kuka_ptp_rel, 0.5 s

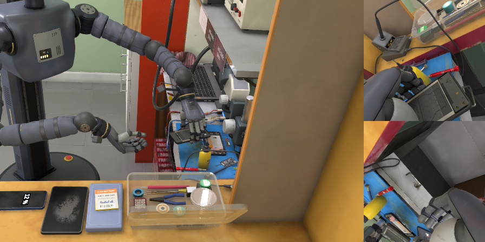R joints 41 27 -52 97 -130 43 -10, 618 20 857, 55 83 9, 14 2 -99, 21, tips 15 29 124, 21 65 125, 4 65 125, -13 65 121, -28 67 109. L joints 68 33 -63 71 63 -55 8, 710 173 851, 6 -5 -100, -90 42 -7, 65, tips 15 -8 124, 20 -88 125, 4 -89 125, -13 -89 122, -27 -84 109. Torso joints 613. Camera 1371 -853 1711, -47 69 -55, 78 61 10

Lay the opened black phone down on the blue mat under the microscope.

R: PTP_REL {A1 -6.95, A2 15.77, A3 4.96, A4 16.82, A5 4.45, A6 0.06, A7 2.06}
L: PTP_REL {A1 -0.27, A2 -2.64, A3 -3.00, A4 4.49, A5 -19.40, A6 -6.66, A7 30.21}
L: GRIP(50.5)
